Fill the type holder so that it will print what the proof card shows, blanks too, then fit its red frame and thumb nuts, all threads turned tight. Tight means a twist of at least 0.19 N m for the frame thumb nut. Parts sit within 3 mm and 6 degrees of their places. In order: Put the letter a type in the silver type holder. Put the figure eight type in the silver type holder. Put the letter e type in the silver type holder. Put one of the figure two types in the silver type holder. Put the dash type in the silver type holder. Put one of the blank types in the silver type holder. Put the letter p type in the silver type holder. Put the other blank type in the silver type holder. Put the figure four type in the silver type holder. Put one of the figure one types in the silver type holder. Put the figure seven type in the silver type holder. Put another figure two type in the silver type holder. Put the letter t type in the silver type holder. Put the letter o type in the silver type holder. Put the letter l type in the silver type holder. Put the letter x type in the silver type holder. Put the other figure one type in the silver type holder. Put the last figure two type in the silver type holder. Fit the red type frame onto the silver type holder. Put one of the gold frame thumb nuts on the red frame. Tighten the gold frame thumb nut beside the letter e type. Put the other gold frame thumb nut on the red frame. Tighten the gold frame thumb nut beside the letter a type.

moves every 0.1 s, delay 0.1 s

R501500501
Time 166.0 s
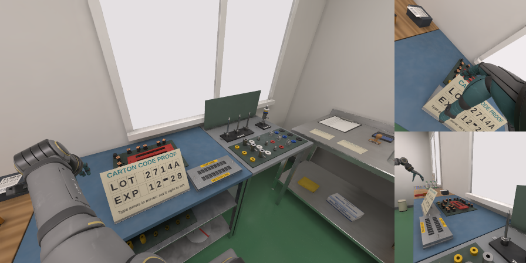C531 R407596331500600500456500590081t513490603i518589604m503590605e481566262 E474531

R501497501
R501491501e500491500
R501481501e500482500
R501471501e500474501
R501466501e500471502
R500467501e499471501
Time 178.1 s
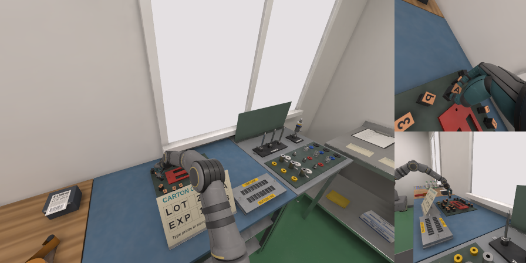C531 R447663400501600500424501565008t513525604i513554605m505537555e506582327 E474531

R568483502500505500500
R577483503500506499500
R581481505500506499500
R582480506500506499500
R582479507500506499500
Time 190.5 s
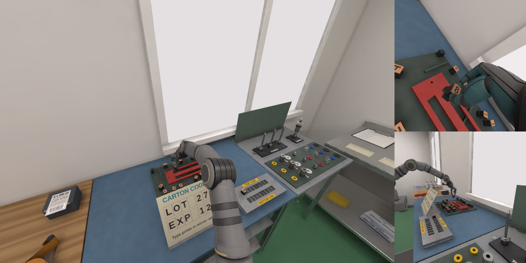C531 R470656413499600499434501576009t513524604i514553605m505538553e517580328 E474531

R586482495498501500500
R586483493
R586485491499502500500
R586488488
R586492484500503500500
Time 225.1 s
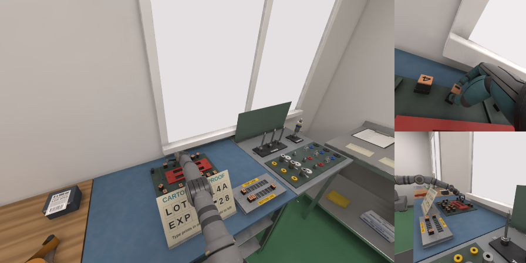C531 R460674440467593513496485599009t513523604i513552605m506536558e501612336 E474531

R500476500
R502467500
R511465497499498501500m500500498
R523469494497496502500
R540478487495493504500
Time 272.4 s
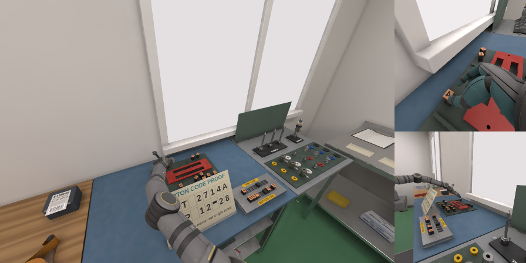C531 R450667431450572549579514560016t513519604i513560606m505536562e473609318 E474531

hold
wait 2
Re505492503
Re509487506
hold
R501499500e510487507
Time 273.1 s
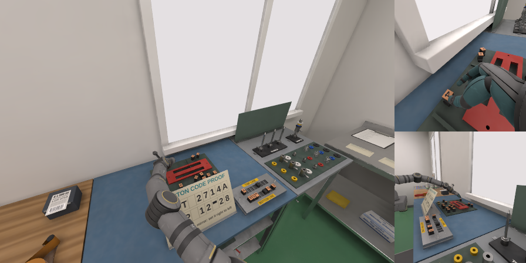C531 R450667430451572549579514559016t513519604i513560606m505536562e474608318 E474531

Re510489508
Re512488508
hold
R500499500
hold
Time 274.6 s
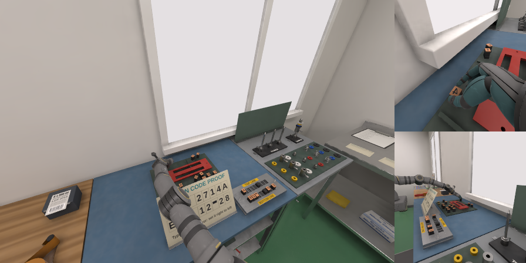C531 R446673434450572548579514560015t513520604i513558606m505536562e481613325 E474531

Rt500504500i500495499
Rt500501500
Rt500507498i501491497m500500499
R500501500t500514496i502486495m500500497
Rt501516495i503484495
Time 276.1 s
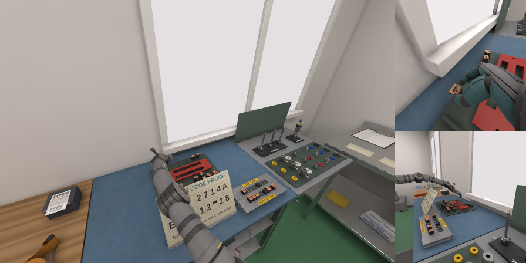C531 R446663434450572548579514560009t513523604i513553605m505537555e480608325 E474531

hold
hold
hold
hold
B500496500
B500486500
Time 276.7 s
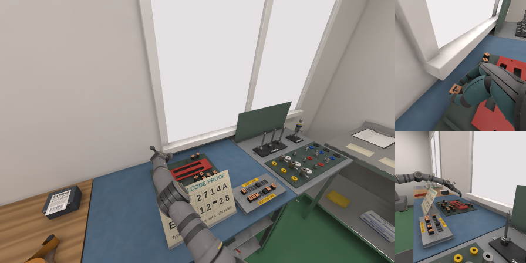C531 R446661434450572548579514560009t513523604i513553605m505538553e481605324 E474531

B500471500
B501457500
B501445499
B501437499
B501434500
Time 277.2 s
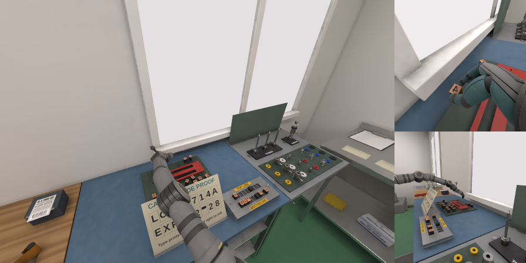C531 R447661434450572548579514560009t513523604i513553605m505538553e478605323 E474531

B501437500
B501443500
B501453499
B501467500
B501483500
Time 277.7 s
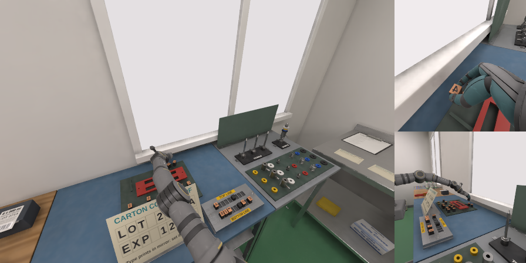C531 R446661434450572548579514560009t513523604i513553605m505538553e478606323 E474531

hold
hold
hold
hold
R508497498498495500500
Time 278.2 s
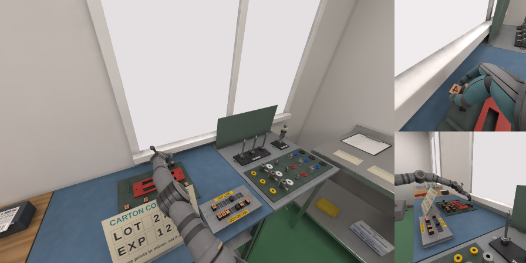C531 R446661434450572548579514560009t513523604i513553605m505538553e481605324 E474531

R516495494495489500500
R530493488491479499500
R541492481488470499500
R550490472488462498500
R556488464489457498500
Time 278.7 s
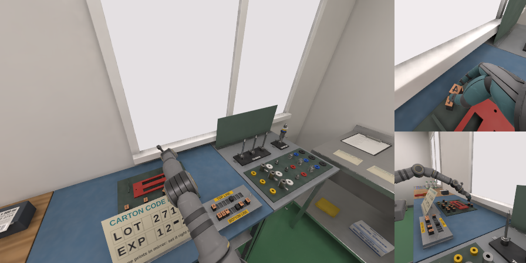C531 R455660430443576530565520573009t513523604i513553605m505538553e487594325 E474531

R560486456493455498500
R564486450497455500500
R565489445502457502500
R566493442505461504500
R566498439507464506500e609511468
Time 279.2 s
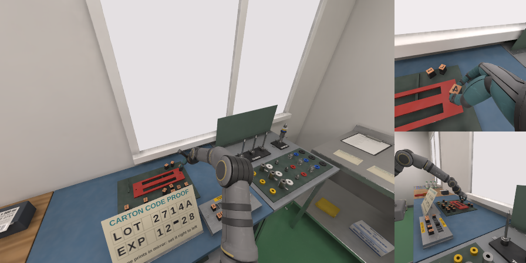C531 R478657411439578490517525595009t513524604i513553605m505538553e526578327 E474531

R565502438508467508500
R565506437508469510500
R565507437507471512500
R564509437506471513500
R563511437505472513500
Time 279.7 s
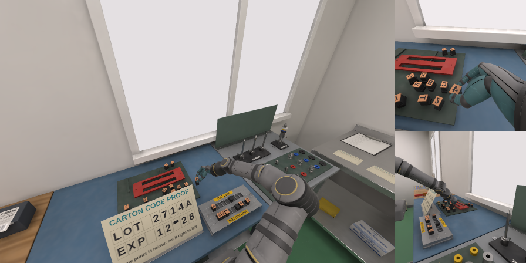C531 R502659387439574472475515596009t513524604i513553605m505538553e563585312 E474531

R560512440504473513500
R555512445503476512500
R544510456502481510500
R532509468501486507500
R519506481500491505500
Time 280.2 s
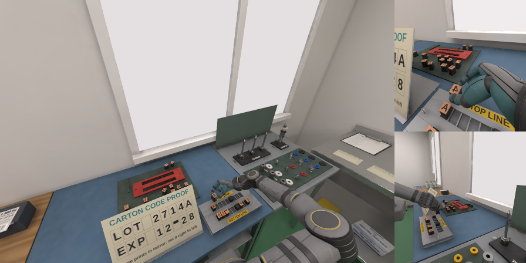C531 R523662366440567458445503583009t513524604i513553605m505538553e580599296 E474531

hold
R504502497499498501500
hold
R500500500
hold
hold
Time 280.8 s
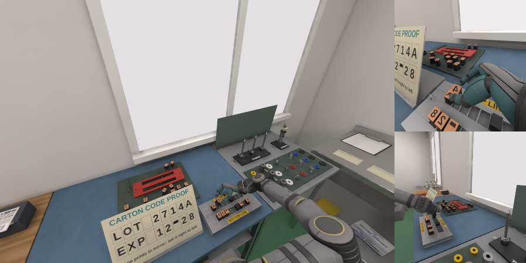C531 R527663362440565454440502580009t513524604i513553605m505538553e582602293 E474531

hold
R498500500
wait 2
R498500501
hold
R499500501
hold
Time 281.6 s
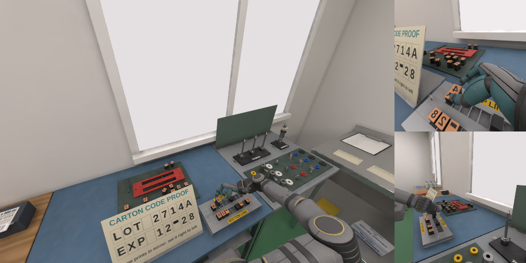C531 R526663362440565454440502580009t513524604i513553605m505538553e581601294 E474531

hold
R501507500500505499500e503504493
R501513499501509499500
R501518499501509499500
R501517499
R501513498
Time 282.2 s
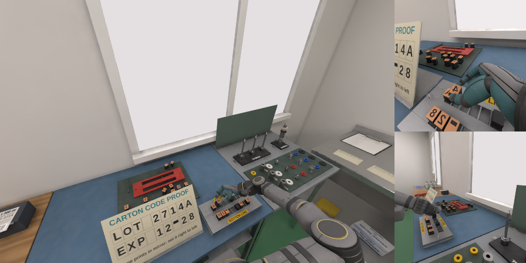C531 R526666362438566458445502584009t513524604i513553605m505538553e582603291 E474531

R501508498499501499500
R501504499497500498500
R500502501494500497500
R499502504492499497500
R498502505492499497500
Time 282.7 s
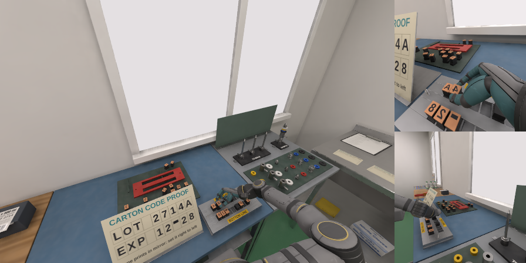C531 R527670361438566458447504585009t513524604i513553605m505538553e583603291 E474531

R500501505
R501501504497500497500
R499502502501500494500
R496503500504500490500
R495505498505500490500
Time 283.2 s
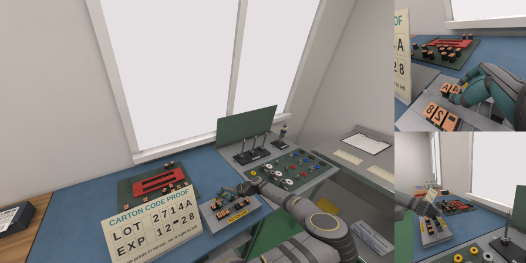C531 R527670362441565453447512584009t514524604i513553605m505538553e581601295 E474531

R495506498505500491500
R497506499
hold
Rt497514496
R500503499500500499500
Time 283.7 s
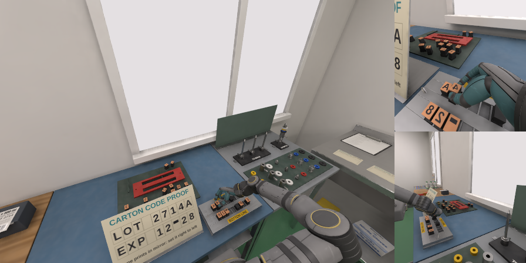C531 R526671362448573457448513584008t516525603i513554605m505538553e580597295 E474531

hold
R500503499
R500502499t496512497
R500494499
R500486499
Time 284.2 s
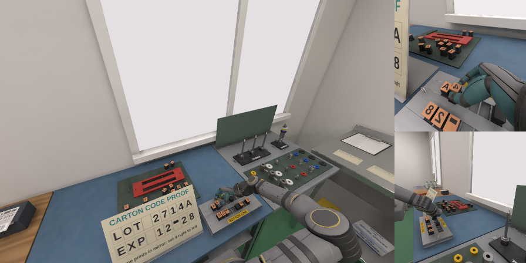C531 R526671362448574456448513584008t516525603i513554605m505538553e580597295 E474531

R500478499
R499474500
R499479500
hold
hold
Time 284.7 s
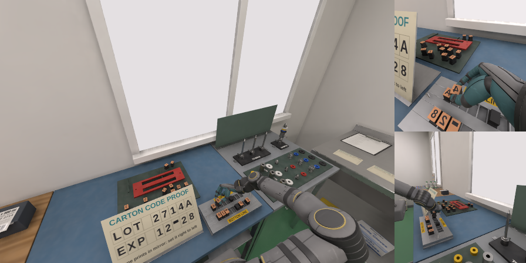C531 R526664362448574457448513584009t511524604i513553605m505538553e578592293 E474531

hold
hold
Rt503514496
R500500501500501501500
R501499500502504507500
R503499499503508513500
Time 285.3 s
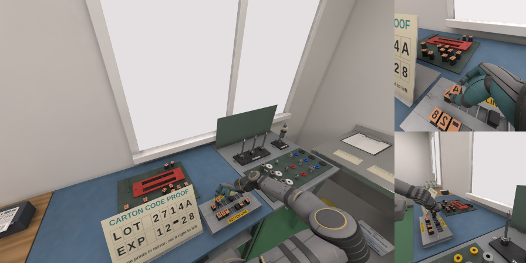C531 R525663362448574457448513584009t511524604i513553605m505538553e578591292 E474531

R504499498505511518500
R504499498506511520500
R503500499505509515500
R501500500503505509500
R500500500
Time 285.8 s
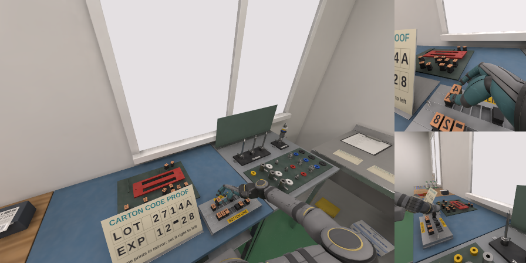C531 R526663361430564468457499590009t512524604i513553605m505538553e583601285 E474531

hold
hold
hold
R500508501499498499500
R500516501499496499500
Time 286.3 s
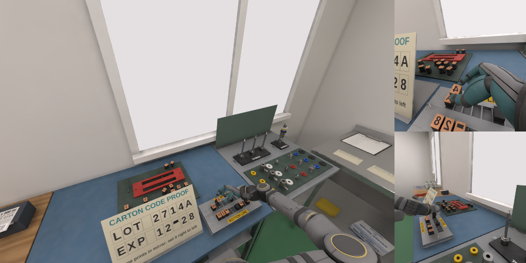C531 R526663361427562470459496591009t512524604i513553605m505538553e584603283 E474531

R500521501499496499500
R500519500
R500513498t503515495
R501507498
R500504499497500498500
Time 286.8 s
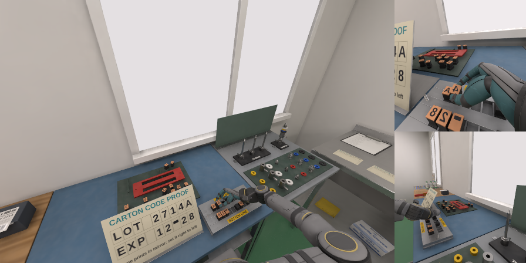C531 R527669361429562467456497590009t512524604i513553605m505538553e584606286 E474531

R500502502494500497500
R499502504492499496500
R498502506491499497500
R500501505
R501501504497500497500e499499504
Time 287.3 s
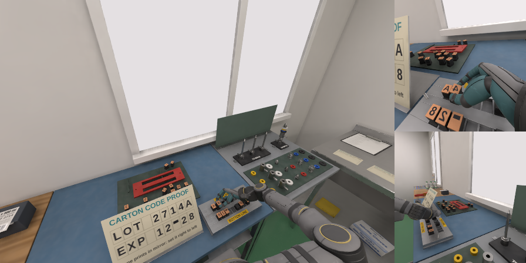C531 R527670362431561461455506589009t513524604i513553605m505538553e583604289 E474531

R499501501501500494500e499495500
R497503499504500491500
R495505498505500490500
R495506498505500491500
hold
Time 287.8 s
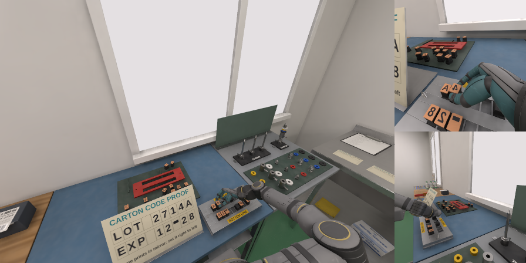C531 R526671362437568462456508589009t515524604i513553605m505538553e583601290 E474531

hold
hold
Rt498514496
hold
hold
R499496500
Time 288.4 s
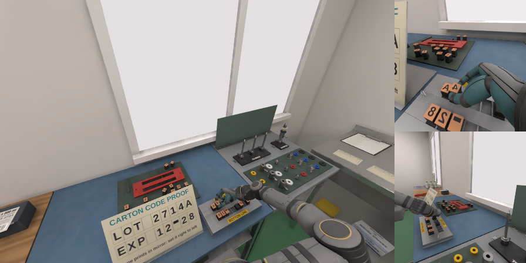C531 R526671362439571464456508589009t515524604i513553605m505538553e582599290 E474531

R499487500
R499479500
R499474500
R500479500
hold
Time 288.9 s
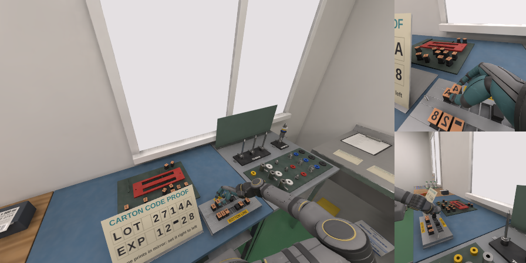C531 R526666361439571464456508589009t513524604i513553605m505538553e581596288 E474531

hold
hold
hold
R501499500501499504500
R502498500503498508500
R504497500504498511500
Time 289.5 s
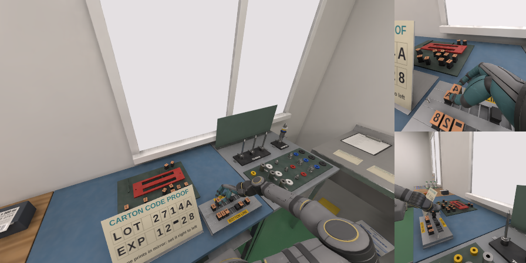C531 R526663361439571464456508589009t512524604i513553605m505538553e581595288 E474531

R504498500504497512500
R503499500503498509500
hold
hold
hold
